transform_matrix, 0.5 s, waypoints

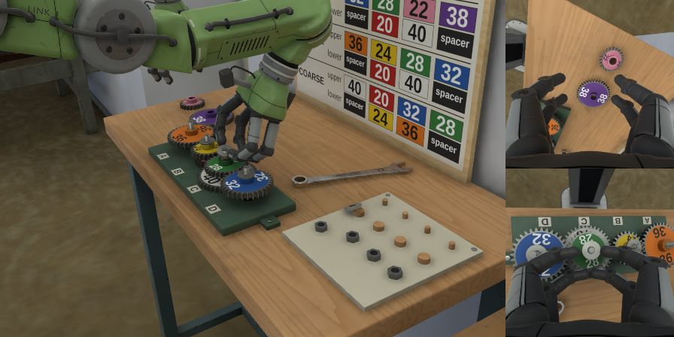R 430 -113 60, -47 19 -86, 6 98 18, 26, tips 19 -20 130, 18 22 132, -18 7 131, -18 -8 130. L 477 242 106, 0 0 -100, 93 36 0, 72, tips 18 44 146, 18 -44 146, -18 -44 146, -18 44 146. Base. Camera 92 -864 466, 39 79 -47, 88 -47 -7
right matrix: -0.880 0.058 -0.471 0.430 -0.037 0.981 0.190 -0.113 0.474 0.185 -0.861 0.060; gripper: 0.026; thumb: 0.019 -0.020 0.130; index: 0.018 0.022 0.132; middle: -0.018 0.007 0.131; ring: -0.018 -0.008 0.130
left matrix: -0.363 0.932 0.002 0.477 0.932 0.363 -0.002 0.242 -0.002 0.001 -1.000 0.106; gripper: 0.072; thumb: 0.018 0.044 0.146; index: 0.018 -0.044 0.146; middle: -0.018 -0.044 0.146; ring: -0.018 0.044 0.146
base: 0.000 0.000 0.000

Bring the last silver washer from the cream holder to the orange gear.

right matrix: -0.869 0.486 -0.095 0.466 0.463 0.865 0.192 -0.185 0.176 0.123 -0.977 0.082; gripper: 0.038; thumb: 0.019 -0.026 0.131; index: 0.018 0.027 0.130; middle: -0.018 0.025 0.130; ring: -0.018 -0.025 0.131
left matrix: -0.354 0.935 0.000 0.476 0.935 0.354 0.001 0.241 0.001 0.001 -1.000 0.107; index: 0.018 -0.045 0.146; middle: -0.018 -0.045 0.146
